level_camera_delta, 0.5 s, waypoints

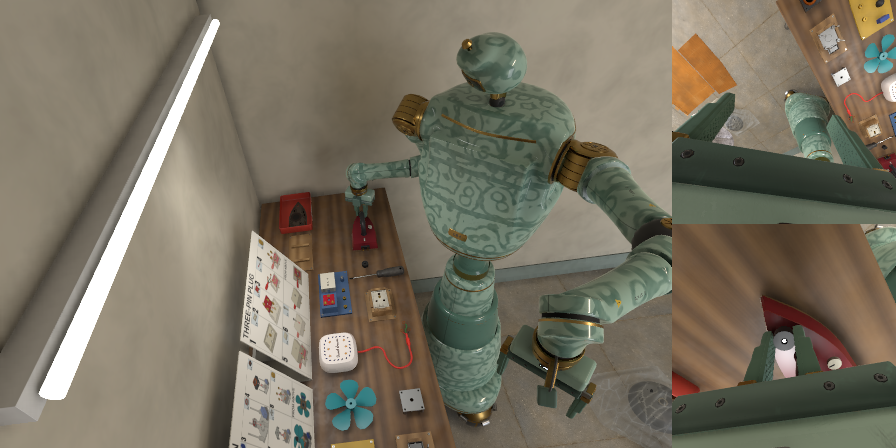R -15 1130 1269, 1 100 2, 92 0 -38, 23. L 270 723 323, 0 100 0, -75 0 67, 110. Base. Camera 2037, -7 68 73, 99 11 0

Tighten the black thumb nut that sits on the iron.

R499500499500513500510 L500500500 B500500500
